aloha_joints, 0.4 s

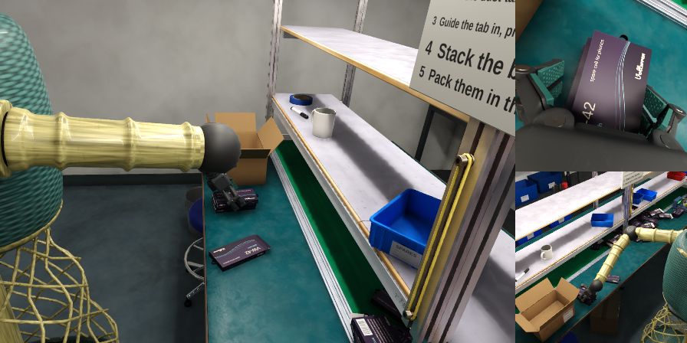R joints 83 -11 63 85 47 69 107, 673 353 28, 57 8 -82, 13 -99 0, 112. Torso joints 716. Camera 537 -823 747, 16 88 -45, 99 -15 6
[1.445, -0.184, 1.094, 1.483, 0.815, 1.203, 1.860, 1.00, 0.716]

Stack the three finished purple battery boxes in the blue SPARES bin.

[1.445, -0.184, 1.094, 1.484, 0.815, 1.203, 1.860, 0.64, 0.716]
